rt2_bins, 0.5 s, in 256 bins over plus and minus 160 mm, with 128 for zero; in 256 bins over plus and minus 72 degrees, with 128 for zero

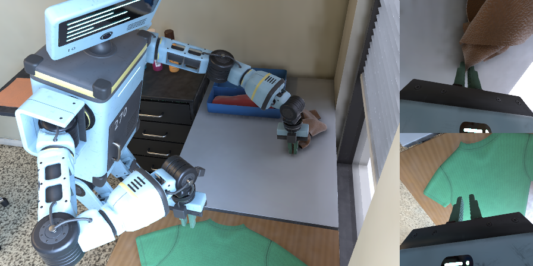R 397 -295 161, 1 0 -100, 100 -4 1, 15. L 656 212 13, 9 -1 -100, 100 -2 9, 8. Base. Camera 670 -860 1038, -26 71 -66, 96 27 -8

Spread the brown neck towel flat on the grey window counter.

0 128 128 128 128 128 128 220 115 127 161 128 123 128 250 128 128 128
